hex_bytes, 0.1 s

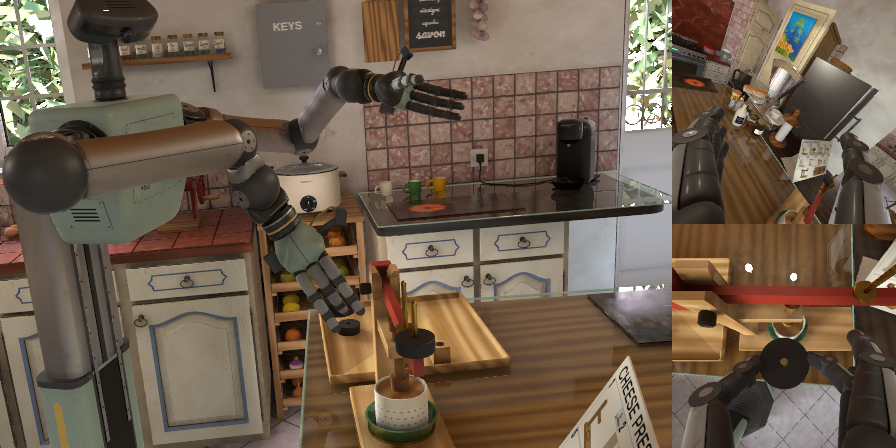R -25 410 1056, 50 87 5, 15 -4 -99, 45, tips 0 -32 144, 23 77 146, 0 31 146, -23 82 144. L 195 111 1374, 70 7 -71, -62 -44 -65, 126, tips 0 76 145, 23 -74 147, 0 -74 147, -23 -74 147. Base. Camera 675, -2 26 97, 100 7 0

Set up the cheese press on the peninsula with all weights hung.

86D9077B57D180083BC20800800800800800800800800800800800800800800800800800800000800800800800800800800800800800800800800800800
